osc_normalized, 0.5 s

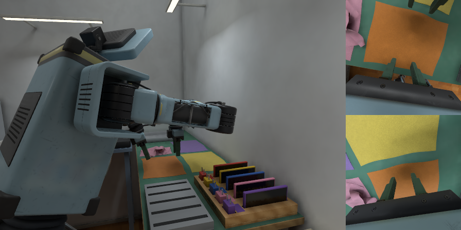R 454 -81 866, 0 1 -100, -55 -84 -1, 41. L 339 9 861, 25 -18 -95, -55 -83 1, 39. Base. Camera -209 -712 1176, 71 69 -13, 70 -72 -3

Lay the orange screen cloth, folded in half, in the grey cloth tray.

[0.008, 0.031, -0.256, -0.003, 0.000, -0.006, 0.26, -0.002, 0.003, -0.204, 0.000, 0.000, 0.000, 0.28, 0.000, 0.000, 0.000]
